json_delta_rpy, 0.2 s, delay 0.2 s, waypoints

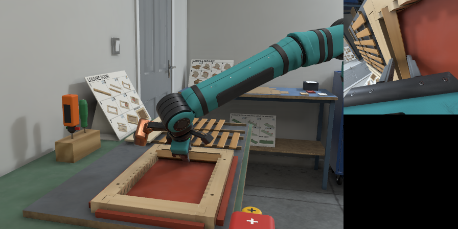R 693 19 53, -13 -68 -72, 13 71 -69, 33. Camera 662 1038 387, 8 -98 -20, -100 -8 0

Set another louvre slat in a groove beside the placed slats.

{"arm": {"position": {"x": -13.7, "y": -49.0, "z": 35.6}, "rotation": {"roll": 5.3, "pitch": 2.6, "yaw": 10.6}}}
